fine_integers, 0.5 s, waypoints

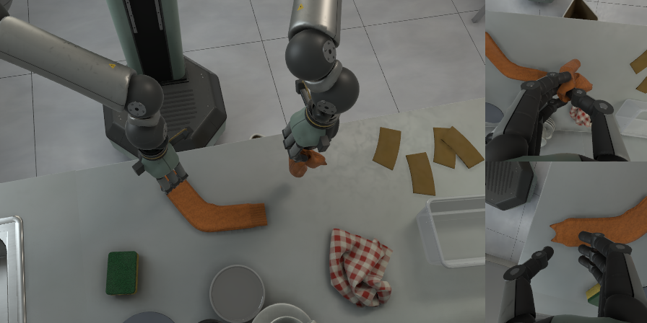R 583 -7 863, 3 2 -100, 84 54 4, 40, tips 0 -30 145, 23 28 147, 0 28 147, -23 28 147. L 634 301 1011, 0 -1 -100, -1 100 -1, 0, tips 0 6 143, 23 -2 144, 0 -12 147, -23 -2 144. Base. Camera 927 49 1786, -34 14 -93, 21 98 7
58338,-707,86314,15051,27412,510,3957,0,-2968,14503,2303,2814,14673,0,2759,14704,-2303,2759,14704,63386,30066,101103,234,-31396,109,0,0,558,14258,2303,-163,14402,0,-1170,14742,-2303,-216,14402,0,0,0

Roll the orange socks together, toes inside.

57350,-285,82222,15874,26946,446,3993,0,-3018,14497,2303,2752,14665,0,2772,14698,-2303,2772,14698,65764,26912,100034,227,-32084,206,0,0,-196,13908,2303,-123,14391,0,-145,14365,-2303,-88,14340,4,-1,-2
